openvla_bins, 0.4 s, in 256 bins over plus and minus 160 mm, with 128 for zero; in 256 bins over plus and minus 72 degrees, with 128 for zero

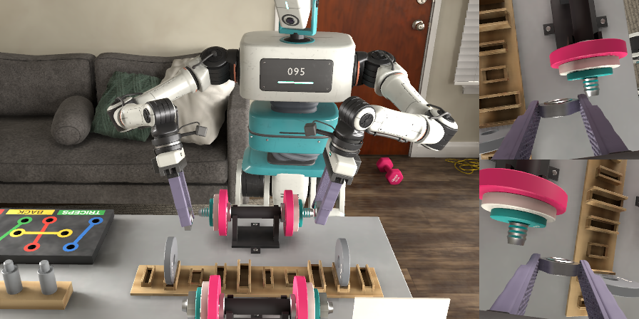R -126 140 1221, 23 97 11, -1 11 -99, 53. L 190 124 1211, -24 86 45, 1 -46 89, 53. Base. Camera 752, 0 -90 -43

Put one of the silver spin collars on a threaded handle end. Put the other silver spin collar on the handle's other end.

122 118 167 119 129 128 78 143 130 168 140 128 128 78 128 128 128
